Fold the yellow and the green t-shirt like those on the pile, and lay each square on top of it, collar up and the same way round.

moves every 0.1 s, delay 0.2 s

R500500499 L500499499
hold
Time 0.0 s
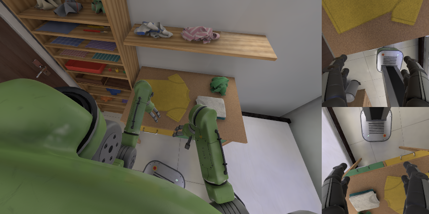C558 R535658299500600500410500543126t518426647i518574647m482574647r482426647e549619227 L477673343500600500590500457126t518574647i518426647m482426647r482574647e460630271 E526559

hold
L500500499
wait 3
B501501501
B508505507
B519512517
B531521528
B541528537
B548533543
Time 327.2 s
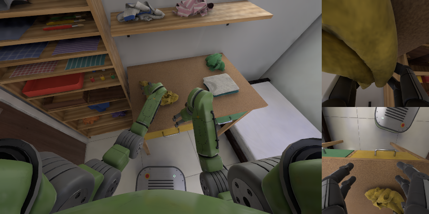C557 R534655328496599514404500471100t518442647i518558647m482557647r482442647e547626250 L474668401465566566411499454002t519511644i518492643m482490644r482508644e466630288 E500557

L506498503500498499500 B494513493
L506498504 B494512493
L505498503500499500500 B495512493
L505497503 B495511494
L504498502501499500500 B495511494
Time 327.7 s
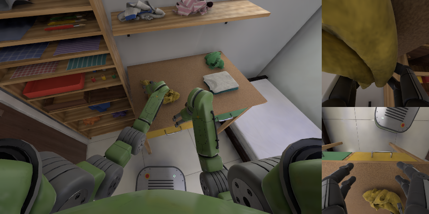C557 R534655328496599514404500471100t518442647i518558647m482557647r482442647e547626250 L476668403464566566412499452002t519511644i518492643m482490644r482508644e468627291 E500557

L504498502501499500500 B495510494
L504498502500499500500 B496510494
L504497502500499500500 B496509495
L504498502500499500500 B496509496
L504498502500499500500 B496508496
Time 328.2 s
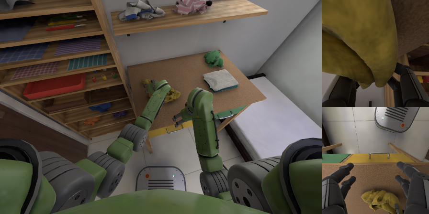C557 R534655329496599514404500471100t518442647i518558647m482557647r482442647e547626250 L478668405462566565413499450002t519511644i518492643m482490644r482508644e470626294 E500557

L504497501 B497507496
L503498500 B497506496
L503498501501499500500 B498506497
L503497501 B498506497
L503498500500499499500 B498505497
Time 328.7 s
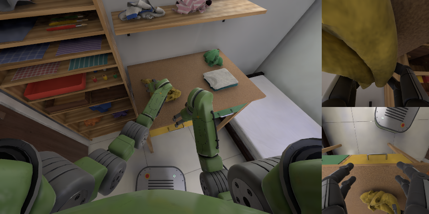C557 R534655328496599514404500471100t518442647i518558647m482557647r482442647e548626250 L479668407461566564414499449002t519511644i518492643m482490644r482508644e471624296 E500557

L502498500 B498504497
L502497499 B498503498
L502497499 B499502499
L502498499 B499502499
hold
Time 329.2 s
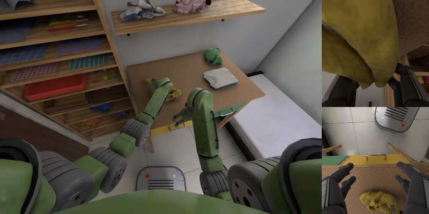C557 R534655328496599514404500471100t518442647i518558647m482557647r482442647e548626250 L480668408461566564415500448002t519511644i518492643m482490644r482508644e472623297 E500557

hold
hold
hold
L500499499
hold
hold
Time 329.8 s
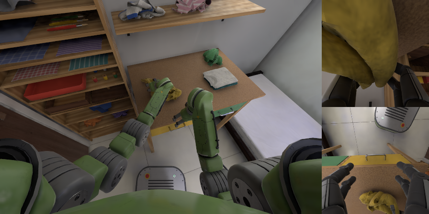C557 R534655328496599514404500471100t518442647i518558647m482557647r482442647e548626250 L480668408461566564415500448002t519511644i518492643m482490644r482508644e472623298 E500557

hold
L490498492502506501500
L480498487504513502500
L475498484505516502500r500471483
L475497485505516502500
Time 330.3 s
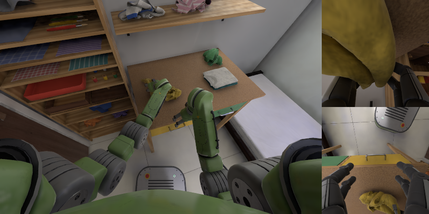C557 R534656328496599514404500471100t518442647i518558647m482557647r482442647e547626250 L475668405468564570409500458002t519511644i518492643m482490644r482508644e467628291 E500557

L477499488505515502500
L480500492505514501500
L482501493505514501500i500528484
L483501493505514501500
L482501493504514500500
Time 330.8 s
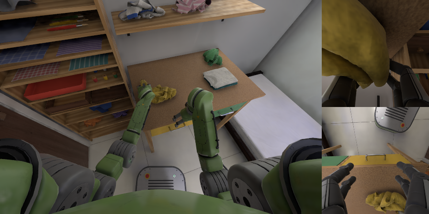C557 R534655328496599514404500471100t518442647i518558647m482557647r482442647e548626250 L466668401485558580402500481002t519510644i518492643m482490645r482508644e457636276 E500557

L482500494504513500500
L489499495503508500500
L496499497502503500500i500528483
hold
hold
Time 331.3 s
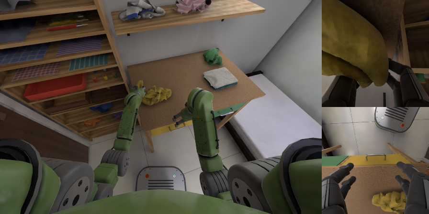C557 R534655328496599514404500471100t518442647i518558647m482557647r482442647e548626251 L459669400499555584400500498002t519510644i518492643m482490645r482508644e452638270 E500557

hold
hold
L501496491
L501494486
L501495488m500531481
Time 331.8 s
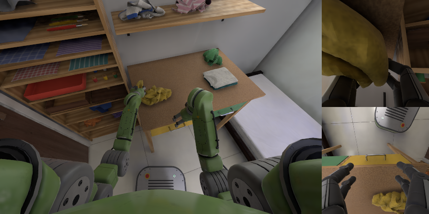C557 R534655328496599514404500471100t518442647i518558647m482557647r482442647e548626250 L459668398498554584400500498002t519510644i518492643m482490645r482508644e452638269 E500557

Lt499480489
Lr500471482
hold
hold
L501494490
L501492484
